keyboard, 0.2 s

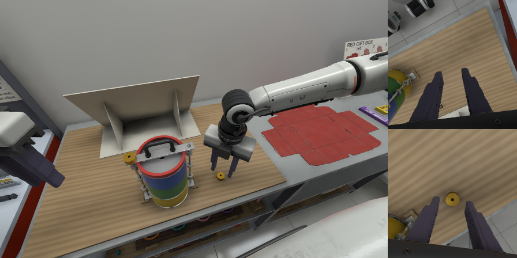R 94 468 277, 0 100 0, 89 0 -45, 46. L -308 308 159, 0 100 0, -100 0 3, 34. Base. Head -21 45. Camera 533, 0 71 71, 100 0 0

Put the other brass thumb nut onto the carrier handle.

R> d1 f15 l1
